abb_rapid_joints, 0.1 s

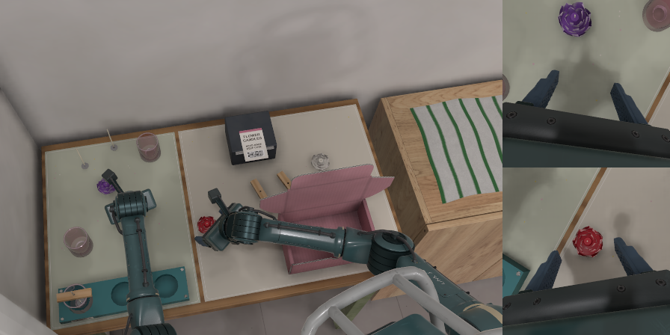R joints 56 -5 -76 60 34 -59 33, 552 135 40, 45 29 -85, 56 -83 2, 81. L joints 45 19 -22 54 22 -70 14, 661 315 38, 42 6 -90, 14 -99 -1, 80. Torso joints 461. Base. Camera 38 224 1353, 43 -16 -89, -30 -95 2
T_ROB_R: MoveAbsJ [55.6,-5.2,-75.7,60.5,34.2,-59.4,33.4], vmax, fine, tool0;
T_ROB_R: g_MoveTo 81.4;
T_ROB_L: MoveAbsJ [45.3,18.6,-21.6,54.0,21.9,-70.0,14.1], vmax, fine, tool0;
T_ROB_L: g_MoveTo 80.0;
Set_torso [460.7];
Set_base [0.0,0.0,0.0];

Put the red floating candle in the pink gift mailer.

T_ROB_L: MoveAbsJ [44.9,19.3,-21.1,55.7,20.0,-67.1,16.4], vmax, fine, tool0;
Set_base [-0.2,0.0,0.0];
